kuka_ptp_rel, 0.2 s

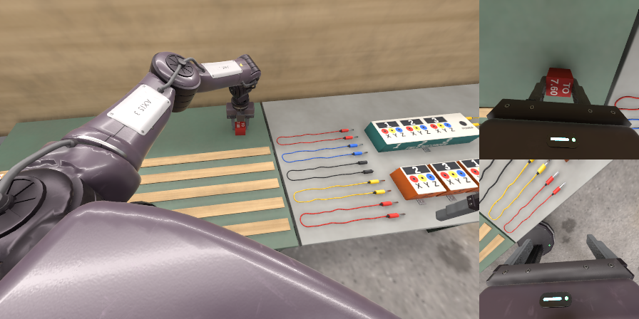R joints -15 127 11 117 -66 28 132, 409 -369 257, 0 0 -100, -1 -100 0, 110. L joints 85 18 -122 37 -65 23 -36, 637 278 33, 0 0 -100, 48 -88 0, 46. Torso joints 777. Base. Head 26 57. Camera 120 29 650, 49 24 -84, 43 -90 0

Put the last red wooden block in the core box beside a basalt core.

R: PTP_REL {A1 0.08, A2 -0.03, A3 -0.04, A4 0.06, A5 -0.03, A6 -0.02, A7 0.00}
L: PTP_REL {A1 1.45, A2 0.96, A3 0.57, A4 1.97, A5 -1.06, A6 -0.55, A7 0.24}
L: GRIP(29.9)
